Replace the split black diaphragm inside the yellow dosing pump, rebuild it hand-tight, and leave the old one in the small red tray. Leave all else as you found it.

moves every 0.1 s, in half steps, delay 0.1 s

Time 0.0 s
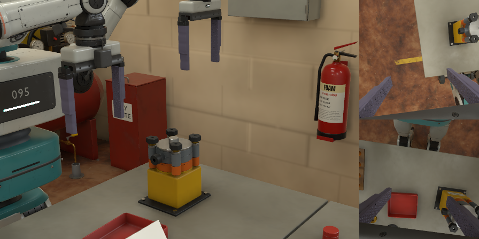C518 R453591523500600500564500577128e394537479 L514576605500600500437500423128e460527653

hold
B500500503
B500500512
B500500525
R501500502 L499500503 B500500538
B500500548
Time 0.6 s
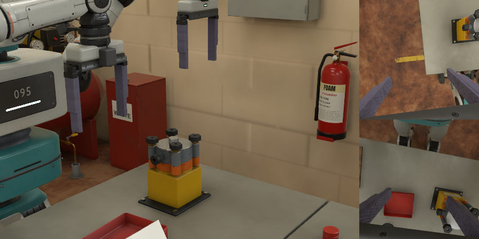C518 R456591527500600500559500580128e397537480 L512576613500600500441500419128e457527657

R501500502 L499500503 B500500557
B500500564
L501500502 B500500570
B500500574
B500500575
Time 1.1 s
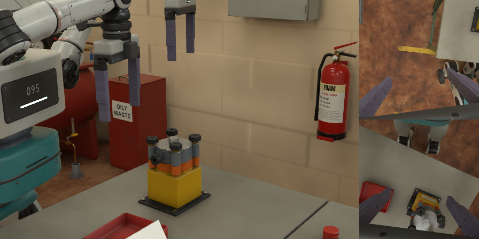C518 R465591548500600500539500592128e418537487 L499576644500600500462500408128e436527673

L498500501 B500500574
B500500572
B500500567
B500500560
B500500552
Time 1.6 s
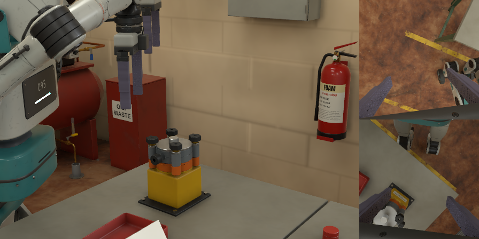C518 R469591573500600500512500599128e441537503 L476576676500600500488500401128e406527686

L502500499 B500500542
B500500531
L501500497 B500500519
L501498497
R501500497 L503498497
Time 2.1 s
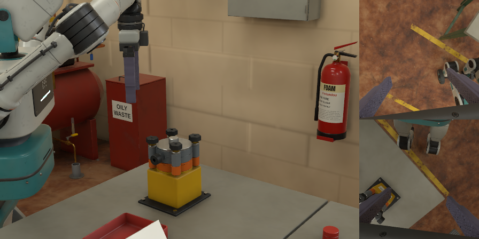C518 R469591585500600500499500600128e451537513 L462576687500600500501500400128e390527689

L502500499
hold
hold
L500500500
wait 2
R509502485500520500500
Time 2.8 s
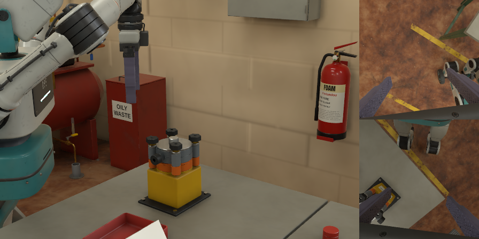C518 R469591585500600500500500600128e451537513 L463576687500600500500500400128e390527689

R520502467500544500500
R532504444500572500500
R543506429500596500500e483488446
R548506420500608500500e479486444
R547504418500610500500e479490448
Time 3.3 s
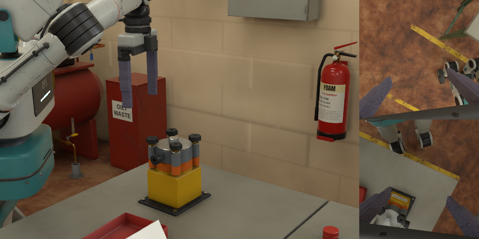C518 R475592573500600500550500587128e449536504 L463576687500600500500500400128e390527689

R547506418500610500500e480492454
R549506417500610500500e480494459
R549506419500608500500e482494464
R547506422498604501500e483496472
R535504441498582501500
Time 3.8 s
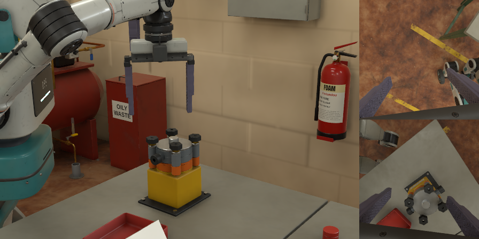C518 R489594551500600501600500499128e443534491 L463576687500600500500500400128e390527689

R524502461499554498500
R511502480499526498500
hold
hold
hold
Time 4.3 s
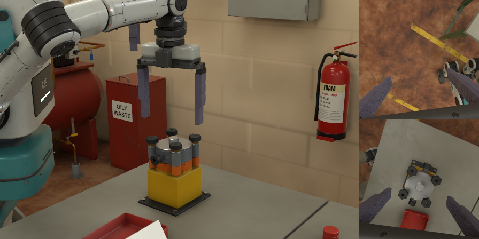C518 R494595541500600500590500456128e442534487 L463576687500600500500500400128e390527689

hold
R496502500500524500477
R489504500500550500460
R483508501500574500460e482478504
R478510501500592500460e475472507
R477510502500598500460
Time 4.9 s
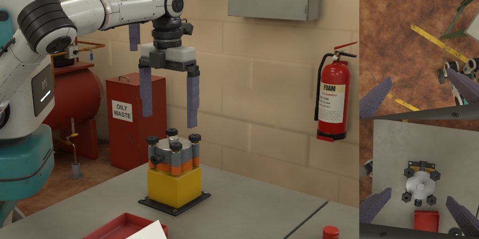C518 R492596541500600500569500428122e439531488 L463576687500600500500500400128e390527689

R477510502500600500460e485488496
R478510501500600500460e490492493
R478510501500600500460e490496493
R481510502500600500460e494500492
R485508500500600500473e497500493
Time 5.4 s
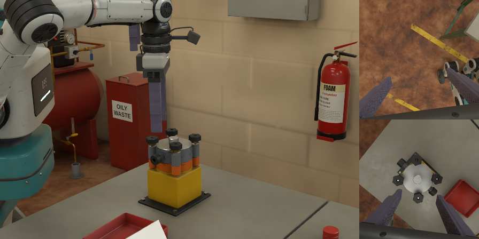C518 R486599541500600500482500402069e434527487 L463576687500600500500500400128e390527689

R487514499500600500500e499502492
R487522501500598500500e499504494
R492528501501580502500e504506494
R497530499501558502500e504504498
R500530500500532500500e504504500
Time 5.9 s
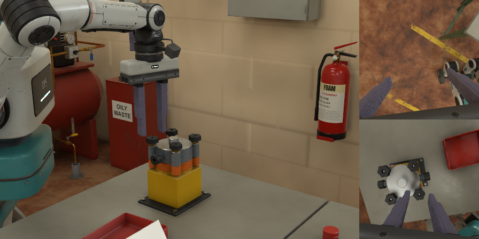C518 R482603542500600500412500452042e434528485 L463576687500600500500500400128e390527689

R498528501
R500516500
R500506500
hold
R500500500
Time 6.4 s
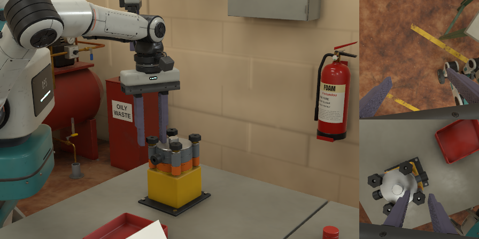C518 R482609542500600500406500465042e435529485 L463576687500600500500500400128e390527689

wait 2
R500500500500500500460
R500500500500500500460
R500500500500500500460
hold
R500500500500500500468
hold
R500500500500492500500
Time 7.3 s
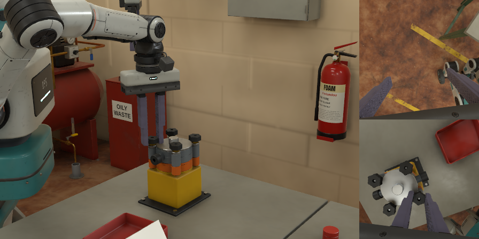C518 R483609542500600500406500465026e435529485 L463576687500600500500500400128e390527689

R500500500500452500500
R500500500500408500500
R500500500500390500500
R500500500500388500500e516526486
R500500500500386500500
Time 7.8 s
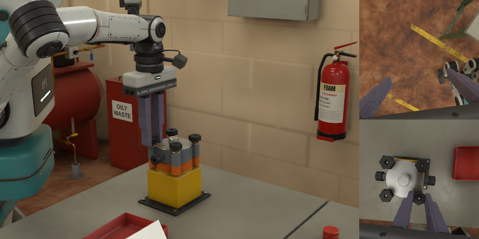C518 R483609542500600500440500420026e438534481 L463576687500600500500500400128e390527689

R500498500500386500500
R500498500500388500500
R500498500500388500500e514522492
R500498500500386500500
R500498500500386500500
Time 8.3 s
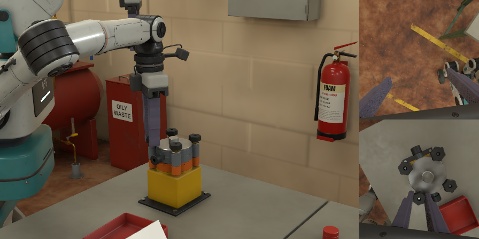C518 R483609542500600500542500409026e442541478 L463576687500600500500500400128e390527689

R500498500500386500500e511522495
R500498500500386500500
R500498500500388500500
R500498500500388500500e513520499
R500498500500386500500
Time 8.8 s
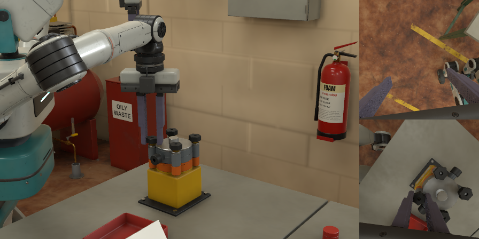C518 R483609542500600500600500495026e446548476 L463576687500600500500500400128e390527689

R500498500500386500500
R500498500500386500500e508516499
R500498500500386500500
R500498500500386500500
R500498500500388500500e507516501
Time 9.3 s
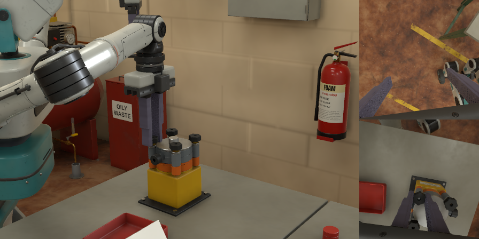C518 R483609542500600500551500586026e449554476 L463576687500600500500500400128e390527689

R500498500500388500500
R500498500500394500510
R500498500500434500500
R500498500500476500500
hold
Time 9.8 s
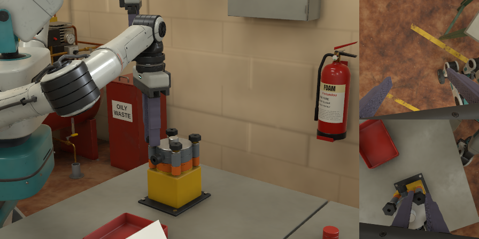C518 R483609542500600500462500593027e451559476 L463576687500600500500500400128e390527689

hold
hold
R500502500500550500500e496488500
R500502500500598500500
R498500501500612500500
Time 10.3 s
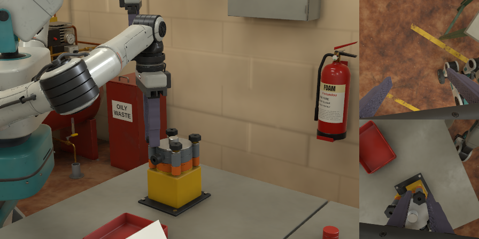C518 R483609542500600500485500599036e450558476 L463576687500600500500500400128e390527689

R498500501500614500500e489478500
R500498500500616500500
R500498500500614500500
R500500500500614500500e489478500
R500500500500614500500
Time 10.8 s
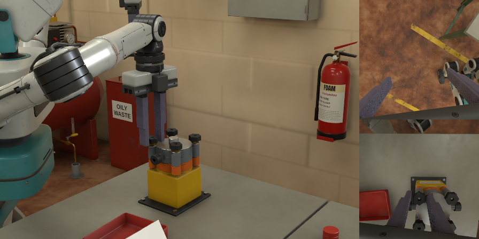C518 R482609542500600500581500559036e448552476 L463576687500600500500500400128e390527689

R500500500500614500500
R500500500500614500500e488478503
R500500500502614499500
R500500500499614498500
R500500500500614500500e486474508
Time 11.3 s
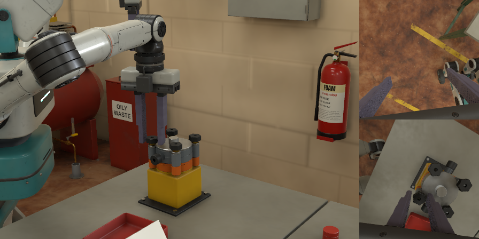C518 R482609542500600500590500456036e445546477 L463576687500600500500500400128e390527689

R500500500500614500500
R500498500500614500500
R500500500500614500500
R500500500500616500500e483470512
R500500500500614500500
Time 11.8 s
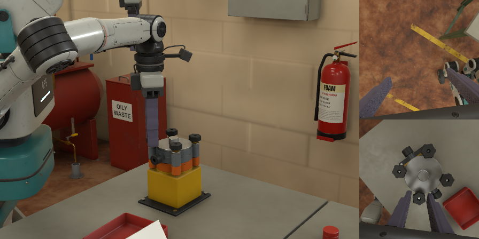C518 R482609542500600500502500400036e442540479 L463576687500600500500500400128e390527689

R500500500499614498500
R500500500500614500500
R500498500500614500500e481468522
R500500500500614500500
R500500500500614500500e490484513
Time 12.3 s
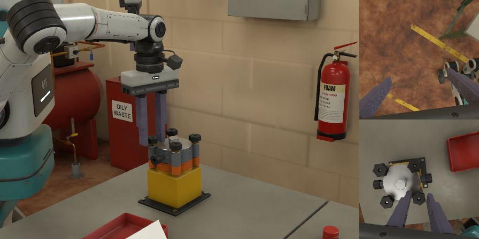C518 R483609542500600500412500452036e436532483 L463576687500600500500500400128e390527689

R500500500500606500464
R500500500500566500500
hold
R500500500500502500500
hold
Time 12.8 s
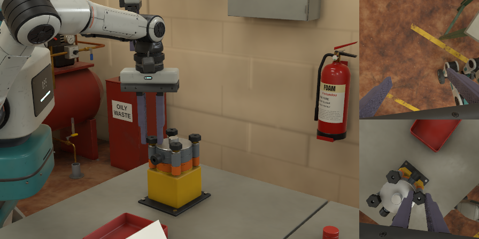C518 R483609542500600500401500512026e434528486 L463576687500600500500500400128e390527689

hold
R500500500500492500500
R500500500500452500500
R500500500500408500500
R500500500500390500500
R500500500498386501500
